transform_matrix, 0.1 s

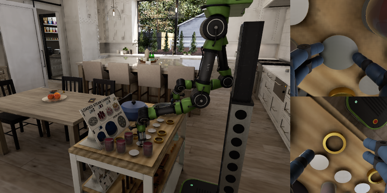R 348 -190 949, -1 1 -100, -71 71 2, 76, tips 0 -47 146, 12 46 147, -12 46 147. L 472 262 849, 0 1 -100, 65 -76 -1, 45, tips 0 30 145, 12 -31 146, -12 -32 147. Base. Camera 16 1293 1516, 36 -88 -29, -92 -38 0
right matrix: -0.709 -0.705 -0.014 0.348 -0.705 0.709 0.014 -0.190 0.000 0.020 -1.000 0.949; gripper: 0.076; thumb: 0.000 -0.047 0.146; index: 0.012 0.046 0.147; middle: -0.012 0.046 0.147
left matrix: 0.756 0.655 -0.002 0.472 0.655 -0.756 0.011 0.262 0.005 -0.009 -1.000 0.849; gripper: 0.045; thumb: 0.000 0.030 0.145; index: 0.012 -0.031 0.146; middle: -0.012 -0.032 0.147
base: 0.000 0.000 0.000

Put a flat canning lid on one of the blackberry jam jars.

right matrix: -0.709 -0.705 -0.013 0.348 -0.706 0.709 0.014 -0.190 -0.001 0.020 -1.000 0.949; gripper: 0.077; thumb: 0.000 -0.048 0.146
left matrix: 0.750 0.661 -0.003 0.471 0.661 -0.750 0.010 0.263 0.004 -0.010 -1.000 0.886; gripper: 0.030; thumb: 0.000 0.021 0.143; index: 0.012 -0.024 0.145; middle: -0.012 -0.023 0.145
